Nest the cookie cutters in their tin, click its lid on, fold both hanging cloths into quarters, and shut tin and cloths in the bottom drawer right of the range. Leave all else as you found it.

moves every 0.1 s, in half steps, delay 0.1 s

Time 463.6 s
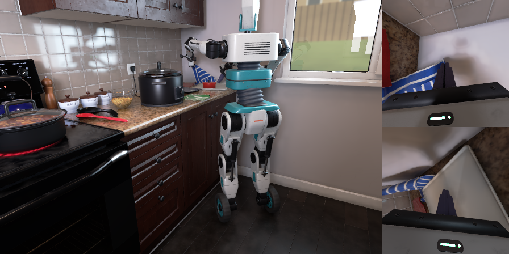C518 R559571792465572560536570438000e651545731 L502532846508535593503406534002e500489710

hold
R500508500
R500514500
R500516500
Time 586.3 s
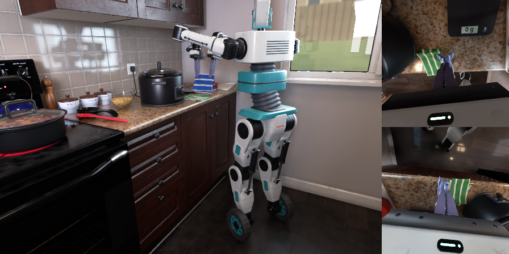C518 R531546663480597489446480418003e607502705 L509546678498598478553520582003e484475622

hold
L500500500
hold
hold
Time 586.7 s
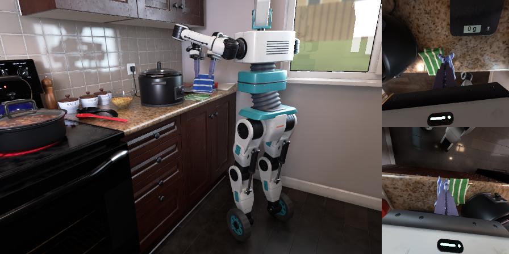C518 R531546663480597489447480418003e607502705 L509546677497597477553521582003e485475622

hold
hold
hold
R500502500496500502500 L500502500496500500500
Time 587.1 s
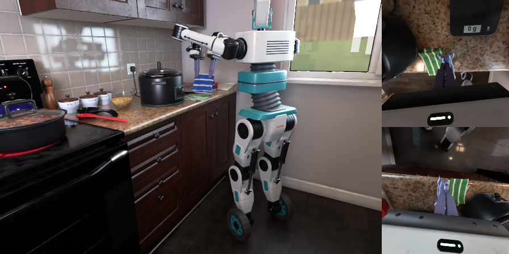C518 R531546663480597489447480418003e607502705 L509546677497597477553521582003e485475622

R502504502494500504500 L500504502494500502500
R502508502492500506500 L502508504492500504500
R502508502490500508500 L502508502490500506500
R504508504488498508500 L502510502490500508500
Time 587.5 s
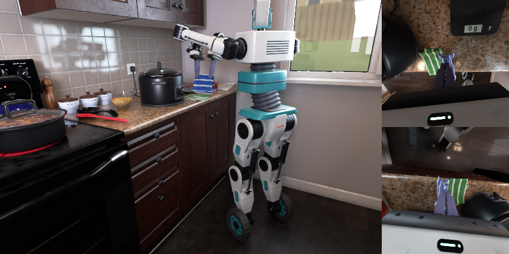C518 R531547663477596484447474419003e610506708 L509547677496596472553526581003e487475626

R504510504488498508500 L502510504490500510500
R504510504488500508500 L504510506488500510500
R504510506488500508500 L504510506488500508500
R506512508488500508500 L504512508488500508500
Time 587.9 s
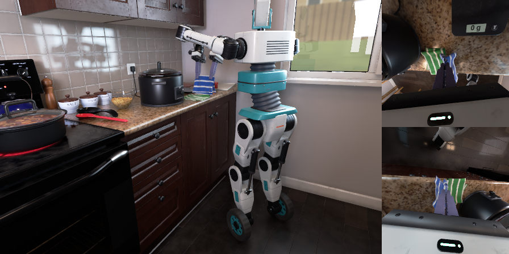C518 R532549664472593476450464422003e616512711 L510549678490593464551536578003e491476634

R508514512488500508500 L508512512488500508500
R509514514486500507500 L511514516488500510500
R513514519486500507500 L511516518488500510500
R513516521488500508500 L511516518488500508500
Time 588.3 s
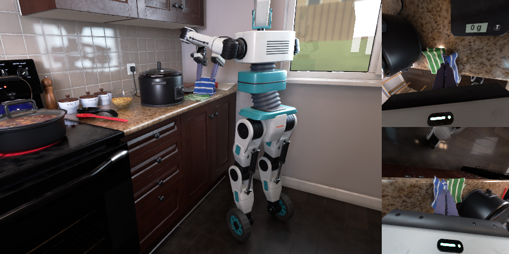C518 R533552666467589468452455425003e622517713 L511552681485589456549545575003e496478641

R513516521488500508500 L513516521490500508500
R513516521488500508500 L513514523490500508500
R513516521490500508500 L515514523490500508500
R515516523492498506500e536516507 L515516523492500508500
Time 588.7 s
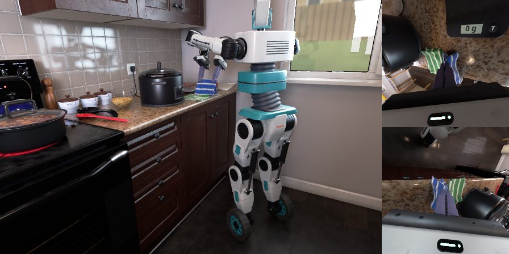C518 R536555671462583460455445430003e631524715 L514555685480583448545554571003e505482650

R517516525494498504500 L515516525494502506500e545520534
R517516529 L517516529e541518528
R519514531 L519516531502500498500e533516521
R519514529502500496500 L517516529504500498500e529512517
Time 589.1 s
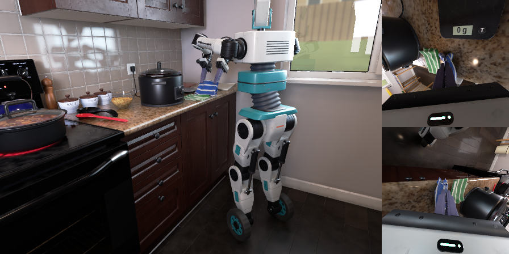C518 R541559678459580456457440432003e640528717 L518559692477580444544559568003e516488659

R517512525504502496500 L517512525504500498500
R513508519504500498500 L513508521504500498500
R509506514504500498500 L509506514504500498500
R504504506 L504504506
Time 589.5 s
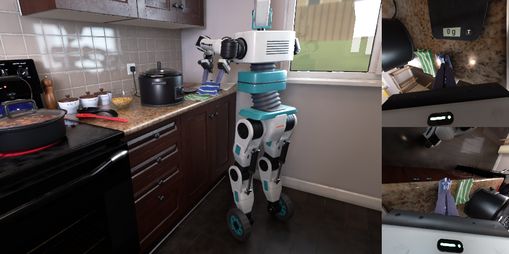C518 R544561683461582458456443431003e642527718 L522561697479582447544557569003e520490661

hold
hold
R500500500
hold
